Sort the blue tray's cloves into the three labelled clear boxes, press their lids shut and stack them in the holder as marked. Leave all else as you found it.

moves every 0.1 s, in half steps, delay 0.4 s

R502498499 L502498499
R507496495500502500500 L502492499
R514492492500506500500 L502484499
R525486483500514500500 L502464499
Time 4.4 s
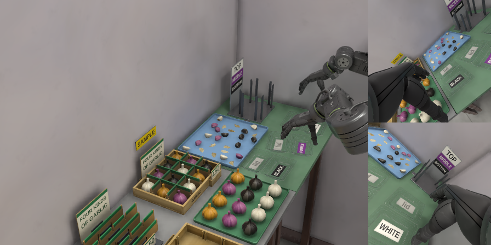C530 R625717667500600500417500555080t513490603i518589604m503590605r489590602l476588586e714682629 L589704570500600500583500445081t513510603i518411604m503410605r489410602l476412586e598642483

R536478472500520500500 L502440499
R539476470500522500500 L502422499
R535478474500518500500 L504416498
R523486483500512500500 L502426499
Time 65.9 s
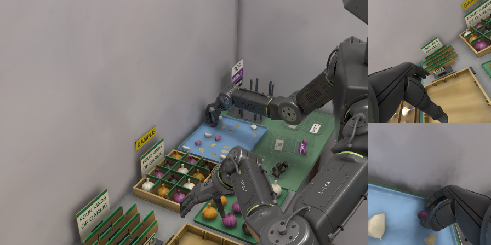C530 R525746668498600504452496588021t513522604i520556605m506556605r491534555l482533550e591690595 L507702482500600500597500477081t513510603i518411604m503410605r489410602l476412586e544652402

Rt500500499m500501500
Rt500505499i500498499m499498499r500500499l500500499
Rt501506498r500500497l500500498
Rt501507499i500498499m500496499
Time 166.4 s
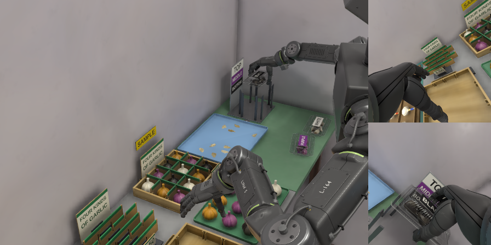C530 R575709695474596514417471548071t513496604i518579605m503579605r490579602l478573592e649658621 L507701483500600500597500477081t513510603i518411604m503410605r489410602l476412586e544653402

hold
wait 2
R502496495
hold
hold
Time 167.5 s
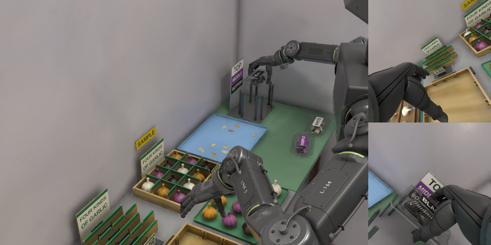C530 R574709696475596514417471548071t513496604i518579605m503579605r490579602l477574592e648658622 L508701483500600500597500477081t513510603i518411604m503410605r489410602l476412586e544653402

R501550497
R501554497
R501562497
R501570497
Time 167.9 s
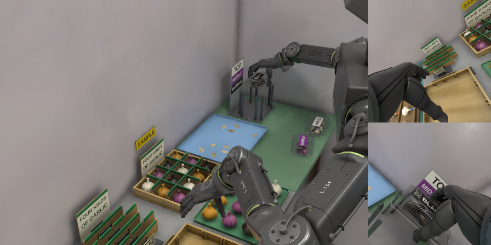C530 R575713696474596513415471543071t513496604i518579605m503579605r490579602l477574592e646661621 L508701483500600500597500477081t513510603i518411604m503410605r489410602l476412586e544653402

R501580497
R502582499t498510501i501490501m499496500
R501576497
R501566497502498499500t498508501i501492501m500497500
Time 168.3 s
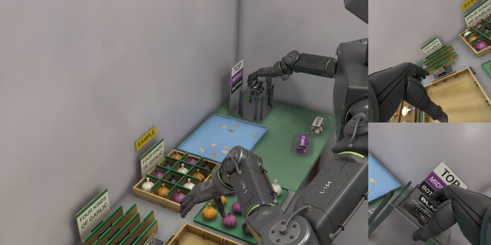C530 R575723696473595512414470541070t515497604i517579605m503579605r490578602l477574592e640668620 L508701482500600500597500477081t513510603i518411604m503410605r489410602l476412586e544653402

R501550497t499502500i499498500m500499500r500499500l500501500
R501534497t500499500i499502500m501501500r500501500
R500518496t500499500i499503500m500502500
Rt500499501i500503500m500503500r500502500l500502499
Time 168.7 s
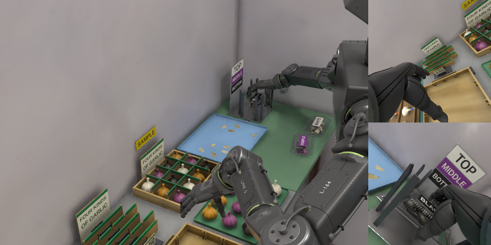C530 R575738696473595512414470541069t515497604i518579605m503579605r490578602l477574592e629674619 L507701483500600500597500477081t513510603i518411604m503410605r489410602l476412586e544653402

Rt500498501i500502500m500503500r500503500l500503499
Rt500494499i500506500m500506500r500508500l500506497
Rt499488495i500511497m500511498r500511499l500511495
Rt497484492i500512495m500512497r500514497l500512493
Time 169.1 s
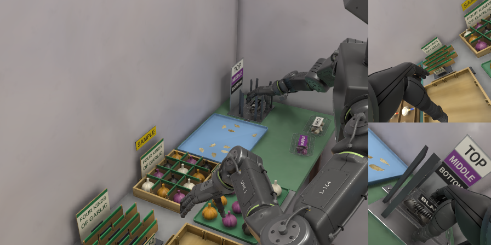C530 R575743696473595513414470541073t515495604i517582605m503581605r490579602l477575592e618673620 L507701482500600500597500477081t513510603i518411604m503410605r489410602l476412586e544653402

Rt497483491i500507496l499511494
R504500498t498489494i500502499m500501500r499502499l499505497
R504488500t499494496i501502499m500501500r499500499l499503498
R502474499t499505502l499503498
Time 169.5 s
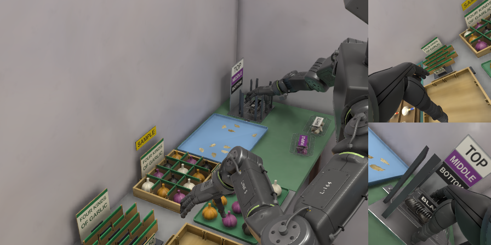C530 R574743696473596513413471540080t514490603i517590604m503589604r490589602l478583589e617672620 L507702482500600500597500477081t513510603i518411604m503410605r489410602l476412586e544653402

R502448499t499508504
R503424497i500503498e596492496
R503404497t502504502i500503498
R499396494t502501501i500503498
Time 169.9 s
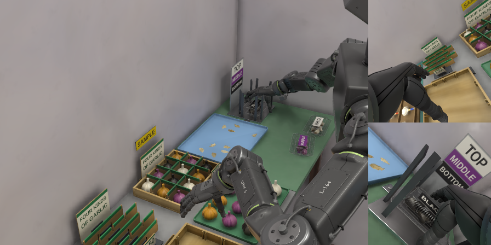C530 R575743696473596513413471541080t512476596i517591603m503594603r489594600l477590584e618673620 L507701483500600500597500477081t513510603i518411604m503410605r489410602l476412586e544653402

R499394494i500503498
R499394494i500503498
R512412471i500503498
R526438439500496500500i500503498
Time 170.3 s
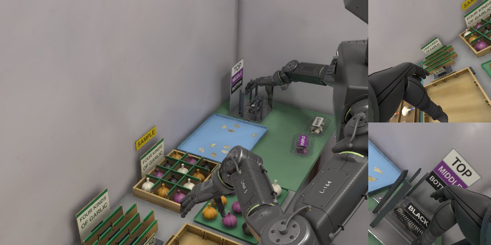C530 R575730697474596513413471541080t512484600i518591603m503595603r489595599l476593582e633672619 L508701483500600500597500477081t513510603i518411604m503410605r489410602l476412586e544653402

R543466408i500503498
R553484390498494501500
R559496384498494501500e592528415
R559504384498494501500e575556396
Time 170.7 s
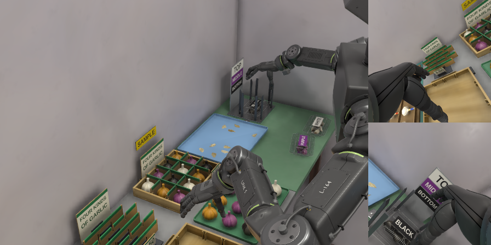C530 R576714694474596513413471541080t513484600i518591604m503595603r489595599l476593582e645663621 L507702483500600500597500477081t513510603i518411604m503410605r489410602l476412586e544653402

R556514387501494502500e560570385
R555524390500494500500e546566385
R552534393500494500500e541550391
R550542398
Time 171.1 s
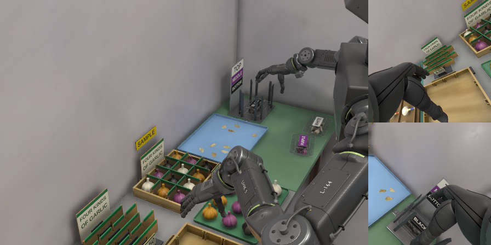C530 R584711675473596511412471538080t513484600i517591604m503595603r489595599l476593582e663661611 L508701482500600500597500477081t513510603i518411604m503410605r489410602l476412586e544653402

R547550402498494501500e525536396
R546556404498494501500e514536394
R544558405498494501500e510530396
R542558406498494501500e516510406
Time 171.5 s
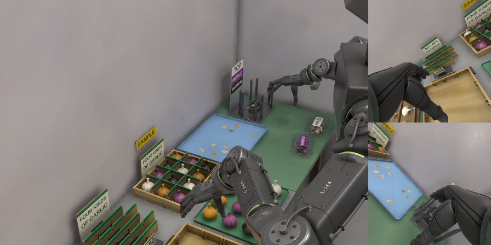C530 R593715657473596511411470535080t513484600i517591604m503595603r489595599l476593582e673672591 L508701482500600500597500477081t513510603i518411604m503410605r489410602l476412586e544653402

R541556408500494500500e519496418
R541554413
R535544429500496500500
R527534447
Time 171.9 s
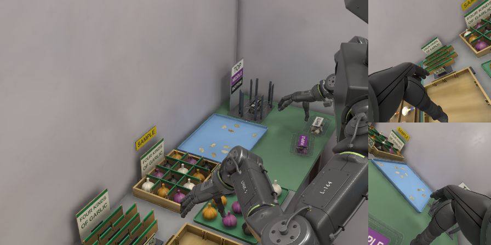C530 R601724640472595510410470532080t513484600i517591604m503595603r489595599l476593582e677677573 L508701482500600500597500477081t513510603i518411604m503410605r489410602l476412586e544653402

R515520470497498499500
R507510486497498499500
hold
hold
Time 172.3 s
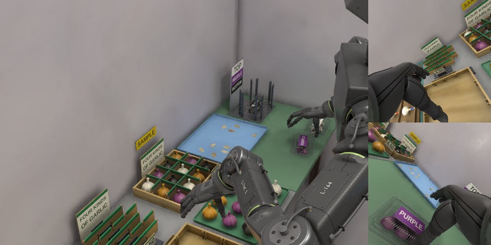C530 R607733626472595510409470530080t513484600i517591604m503595603r489595599l476593582e679677558 L508701482500600500597500477081t513510603i518411604m503410605r489410602l476412586e544653402

hold
hold
hold
R501500502
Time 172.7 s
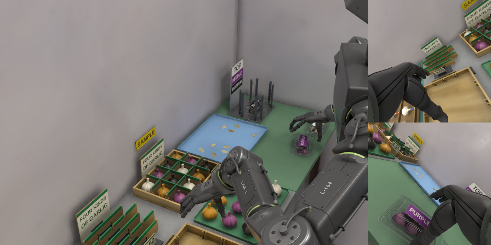C530 R609735623472596509409471529080t513484600i517591604m503595603r489595599l476593582e679677555 L508701482500600500597500477081t513510603i518411604m503410605r489410602l476412586e544653402

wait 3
R500512500
R499524498
R501538497
R502544499t500503502i500496502m500496502r500499501l500494504
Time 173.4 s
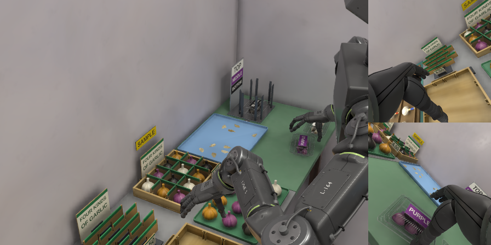C530 R609735623472596509409471529080t513484600i517591604m503595603r489595599l476593582e679677555 L508701482500600500597500477081t513510603i518411604m503410605r489410602l476412586e544653402

R502542499t500505503i500494502m500494503r500497502l500493505
R500534500t500506502m500494502
R500520500t500507502i500496500m500494501r500496502l500496502
Ri500495500m500495500r500496501l500496502
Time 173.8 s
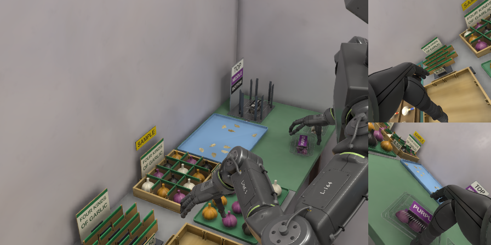C530 R609739623472596509409471529080t513484601i517590604m503595603r489595599l476593582e678678555 L508701482500600500597500477081t513510603i518411604m503410605r489410602l476412586e544653402

R502502499t500502501m500495500r500496501l500495502
R502502499i500495500m500495500r500495501l500495502
Rt500502501i500495500m500495500r500494500l500495502
Rt500502501i501500500m500495500l500495501
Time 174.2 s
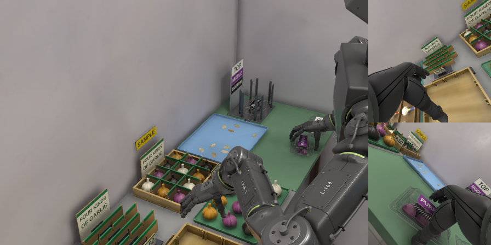C530 R608745623472596509409471529080t513491603i517583605m503588605r489591601l477584588e675681555 L508701482500600500597500477081t513510603i518411604m503410605r489410602l476412586e544653402

Rm500495500r500495500l500498501
R503504501m500495500r500494500l500501500
Rt500506501i500496500m500499500r500492500
Rt500510502i499494500m500499500l499500500
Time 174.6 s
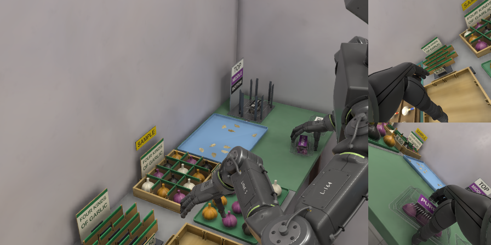C530 R609745623472596509409471529077t513491604i517580605m503582605r489584602l477576591e675682555 L508701482500600500597500477081t513510603i518411604m503410605r489410602l476412586e544653402

Rr500499500
Rt499512502i500494501m500497500r500498500
Rt499514502i500493501m500496500
R498502501
R498494501
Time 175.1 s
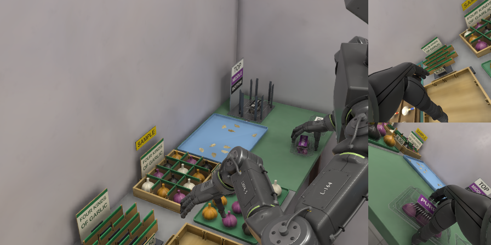C530 R609745623472596509409471529075t513492604i518579605m503580605r489578602l477575592e675681555 L508701482500600500597500477081t513510603i518411604m503410605r489410602l476412586e544653402

R498480501
R501460502i500492501r501497501
R501440502
R498426510
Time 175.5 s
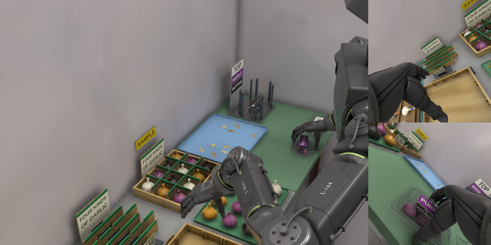C530 R609745623472596509409471529072t513494604i518579605m503579605r489579602l477575592e675681555 L508701482500600500597500477081t513510603i518411604m503410605r489410602l476412586e544653402

R491420524m500496500r500498500
R477428549501504502500
R465436571501506502500
R459446587500508500500e477518573
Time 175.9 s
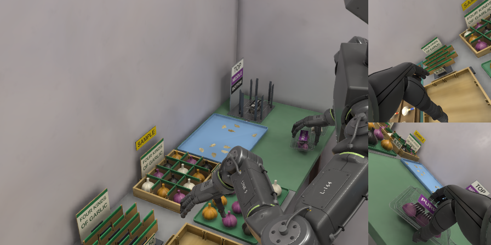C530 R609738623472596509409471529072t513495604i518579605m503580605r490579602l477575592e678679555 L508701482500600500597500477081t513510603i518411604m503410605r489410602l476412586e544653402

R458448594500510500500e468522577
R456450595500510500500e465518580
R455448593500510500500
R455448593503510501500t499511502l501500500
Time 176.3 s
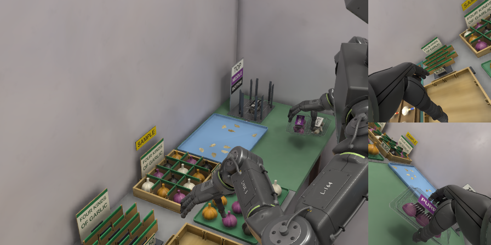C530 R604725632472596510410471531072t513495604i518579605m503579605r489579602l477575592e680675563 L508701482500600500597500477081t513510603i518411604m503410605r489410602l476412586e544653402

R458452594503510501500
R456456597503510501500
R455464599502508499500
R454474600500508500500
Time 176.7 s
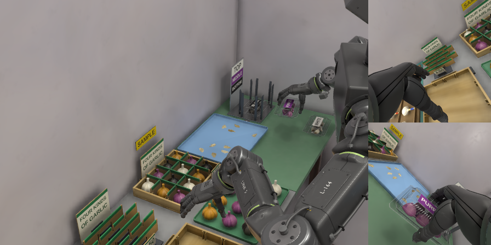C530 R596717649473596510411471536072t513495604i518579605m503579605r489579602l477575592e675678577 L508701482500600500597500477081t513510603i518411604m503410605r489410602l476412586e544653402

R452484601500510500500
R453494603502510499500
R454500600502510499500
R456502595503508501500
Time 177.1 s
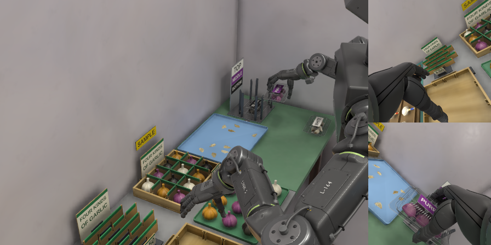C530 R588710666473596512413471541072t512494604i518579605m503579605r489579602l478575592e668676593 L508701482500600500597500477081t513510603i518411604m503410605r489410602l476412586e544653402

R460502584503508501500
R471500565
R481500543502504499500
R493500520
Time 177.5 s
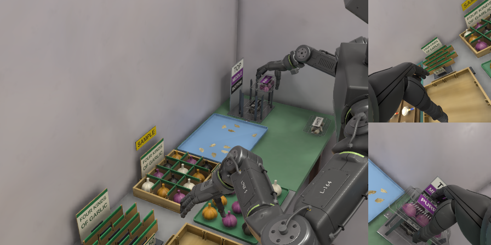C530 R580709685474596513416471546072t512494604i518579605m503579605r489579602l478575592e655674608 L507701483500600500597500477081t513510603i518411604m503410605r489410602l476412586e544653402

R499498507
Ri500493500l499500500
R501498497
hold
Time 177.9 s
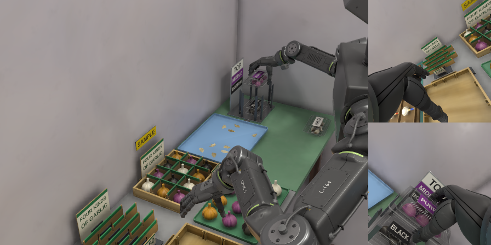C530 R575709696474596514417471548072t512494604i518579605m503579605r489579602l478575592e644671616 L507701483500600500597500477081t513510603i518411604m503410605r489410602l476412586e544653402

hold
hold
hold
R502496495
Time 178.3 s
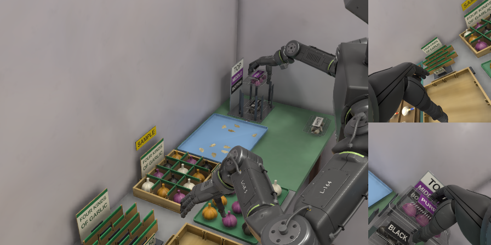C530 R575709697474596515417471548073t512494604i518579605m503579605r489579602l477574592e643671617 L508701483500600500597500477081t513510603i518411604m503410605r489410602l476412586e544653402

hold
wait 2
R501508497
R501520497500502500500
R501534497
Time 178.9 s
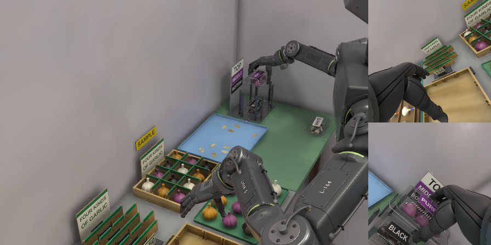C530 R574709696474596515417471548073t512494604i518579605m503579605r489579602l477574592e643671617 L508701483500600500597500477081t513510603i518411604m503410605r489410602l476412586e544653402

R501544497
R501548497
R501552497l501502499
R501558497
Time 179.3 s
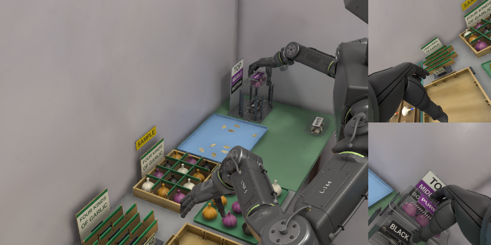C530 R574711696475596515418471548073t512494604i518579605m503579605r489579602l477574592e643671616 L508701483500600500597500477081t513510603i518411604m503410605r489410602l476412586e544653402

R501564497
R501562497
R501556497t500509502i500494501m500497500r500499500l499502500
R501542497t500503501i500498500m500499500l500501500
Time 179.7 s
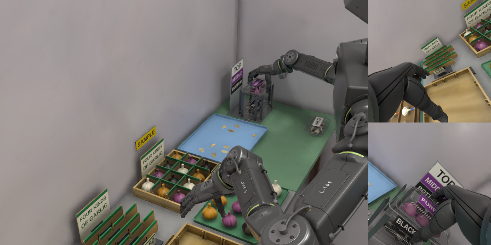C530 R574720696475596515418471549073t512494604i518579605m503579605r489579602l478574592e640674615 L508701483500600500597500477081t513510603i518411604m503410605r489410602l476412586e544653402

R501528497t500499500i500501500m500501500r500501500
R503514497t500499500i500501500m500501500r500501500
R504506498t500499500i500502500m500502500r500502500l500501499
Rt500499500i500502500m500503500r500503500l500502499
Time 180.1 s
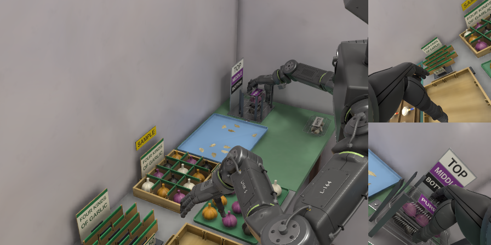C530 R574731696475596515418471549073t512494604i518579605m503579605r489579602l478574592e634678614 L508701483500600500597500477081t513510603i518411604m503410605r489410602l476412586e544653402

Rt500496499i500506500m500508500r500507500l500505498
Rt500490495i500513497m500512498r500513498l498516492
Rt497487493i500512496m500512497r500513497l498520488
Rt500493496l498515491
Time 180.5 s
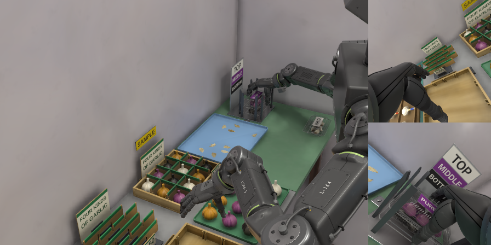C530 R574734696475595515418470549078t513491604i518582605m503582605r489581602l478575591e631679614 L508701482500600500597500477081t513510603i518411604m503410605r489410602l476412586e544653402

R501496497t501500499l499506496
Rt502504502i500501499l499502498
R501490497t501501500i500499500m500499500r500499500l500499501
R501478497
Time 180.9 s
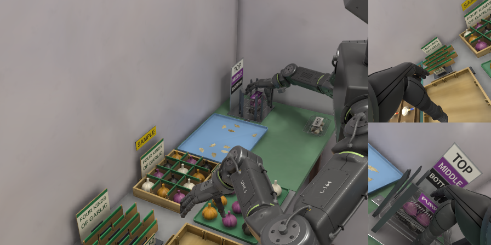C530 R574735696475596515418471549080t511480599i518594602m503594603r489594600l477590584e631679614 L507702483500600500597500477081t513510603i518411604m503410605r489410602l476412586e544653402

R502456499t500501500
R502430499e543476510
R504408498t500504501i500497501m500498500
R503396497t500499500i499500500m501500500
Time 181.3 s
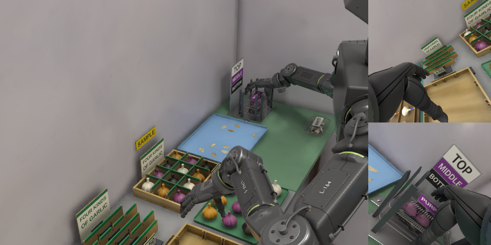C530 R574734696475596515418471549080t513482599i518595601m503595602r489595599l477592583e631679614 L508701483500600500597500477081t513510603i518411604m503410605r489410602l476412586e544653402

R519410483t500501501i500499500m501500500
R549436462500498500500t500505502i500498501m500499501
R578464443t500502501i500501500m500501500
R599482432t500499500l499501499
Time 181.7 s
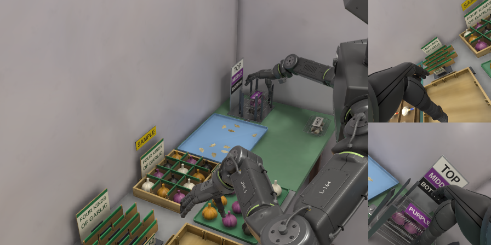C530 R575722696475596515418471549080t513484600i518593602m503594602r489595599l477592583e638676615 L508701483500600500597500477081t513510603i518411604m503410605r489410602l476412586e544653402

R608496428500498500500t500498499
R610506427l499500500
R606518427498496501500l500501499
R600530429l500501499
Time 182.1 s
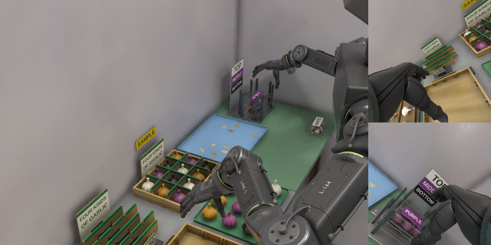C530 R583711690475596515417471548080t513486601i518593602m503594603r489595599l477592583e651672612 L507702483500600500597500477081t513510603i518411604m503410605r489410602l476412586e544653402

R595542433
R591552437500498500500l500501499
R586560442l500501499
R580564444500498500500
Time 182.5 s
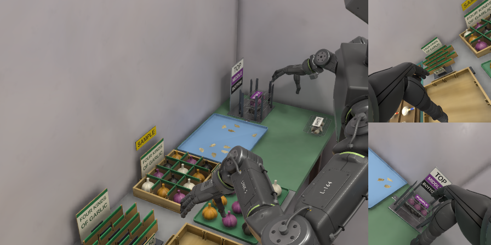C530 R601712677475596515417471547080t513485600i518594602m503595602r489595599l477591584e665675598 L508701482500600500597500477081t513510603i518411604m503410605r489410602l476412586e544653402

R577566446l499501499
R574566449l499502499
R564558455500498500500
R549544466
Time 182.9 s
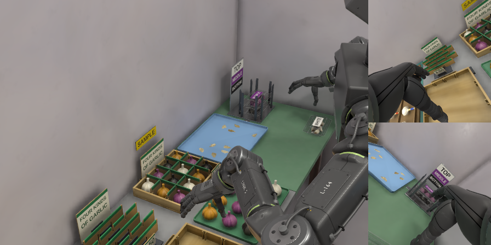C530 R617721667474595515416470546080t513485600i518594602m503595602r489595599l478589585e671679584 L508701482500600500597500477081t513510603i518411604m503410605r489410602l476412586e544653402

R530526479l500502499
R515512489l499503498
hold
hold
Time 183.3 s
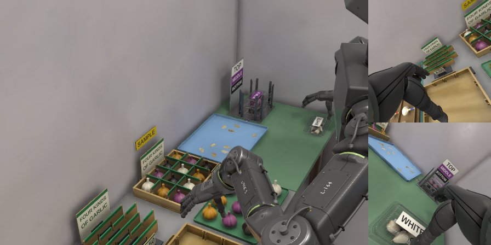C530 R629732658474595515416470545080t513485600i518594602m503595602r489595599l477590584e672682573 L508701482500600500597500477081t513510603i518411604m503410605r489410602l476412586e544653402

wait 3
R500500500
R501500502
hold
hold
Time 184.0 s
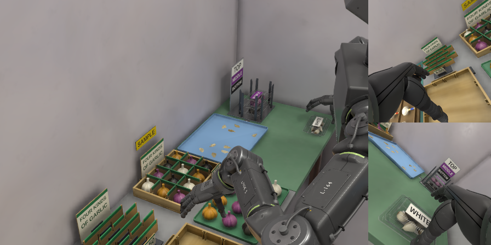C530 R632735656474595514416470545080t513485600i518594602m503595602r489595599l476593582e672683571 L508701482500600500597500477081t513510603i518411604m503410605r489410602l476412586e544653402

hold
R497510499
R497522499e494502507
R497536499
R499544498t500501501i500496502m500497501r500498501l500494504
R499542498t500503503i500494503m500495503r500496503l501492505
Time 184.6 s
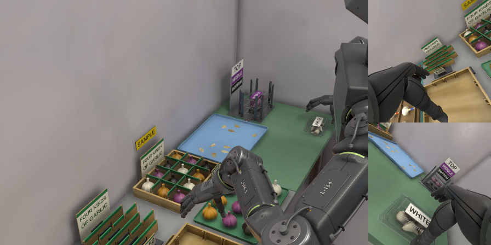C530 R632735657474596514416470545080t513485600i518594602m503595602r489595599l476593582e672683571 L508701482500600500597500477081t513510603i518411604m503410605r489410602l476412586e544653402

R502534499i500494503
R502520499t500505502i500495502m500495502r500495502l500497502
Rt500506502i500496501m500494500r500493500
Ri500496501
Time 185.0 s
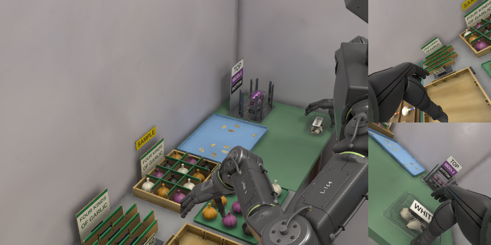C530 R631740656474595514416470545080t513485600i518594602m503595603r489594600l476592583e670684572 L508701482500600500597500477081t513510603i518411604m503410605r489410602l476412586e544652402

R502502499i500494500m500495500r500496500l500497501
Ri500494500m500494500r500495500l500496502
R500502500t499503501m500494501r500494500l500498501
Rt499506501i501500500m500495500l500503499
